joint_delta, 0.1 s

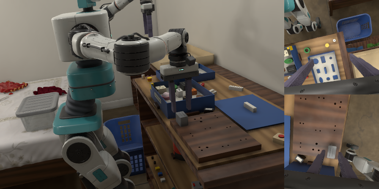R joints 87 68 -90 125 -93 88 143, 366 -278 99, 0 0 -100, -100 -8 0, 46. L joints 112 75 -82 107 105 -116 36, 369 392 290, 0 0 -100, 0 100 0, 128. Torso joints 351. Base. Camera 132 -1187 510, 10 93 -35, 99 -14 -10

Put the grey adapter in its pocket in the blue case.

R485499493498483486499499 B500500500
